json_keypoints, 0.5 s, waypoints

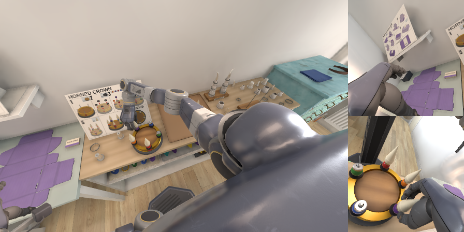R 549 -90 111, 0 0 -100, -73 68 0, 25, tips 15 26 124, 23 66 125, 6 66 125, -10 41 66, -21 39 59. L 401 330 263, 54 17 -83, -79 -24 -56, 96, tips 15 12 123, 21 -106 124, 4 -106 125, -13 -107 122, -28 -104 102. Base. Head -37 52. Camera 95 -45 697, 50 -37 -79, -60 -80 0
{"right": {"points": [549.9, -90.1, 231.2, 566.1, -105.2, 111.1, 532.8, -74.3, 111.3], "thumb": [15.1, 25.6, 124.4], "index": [23.4, 66.1, 125.4], "middle": [6.3, 66.0, 124.8], "ring": [-9.6, 40.6, 65.7], "little": [-21.0, 39.4, 59.3]}, "left": {"points": [336.0, 309.7, 362.3, 354.9, 315.8, 230.5, 446.5, 343.8, 296.0], "thumb": [15.0, 12.0, 123.1], "index": [21.1, -105.7, 124.2], "middle": [4.0, -106.2, 125.3], "ring": [-12.5, -106.9, 121.5], "little": [-28.1, -104.4, 102.2]}, "base": [0.0, 0.0, 0.000], "head": [-0.642, 0.901]}

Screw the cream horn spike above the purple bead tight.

{"right": {"points": [549.8, -90.4, 231.0, 565.8, -104.0, 111.0, 533.2, -76.8, 111.1], "thumb": [15.0, 24.3, 124.2], "index": [23.6, 61.3, 124.8], "middle": [6.3, 63.7, 125.0], "ring": [-9.6, 40.7, 64.9], "little": [-21.2, 38.9, 58.5]}, "left": {"points": [335.4, 309.3, 362.7, 354.3, 315.5, 230.9, 445.9, 343.4, 296.4]}}
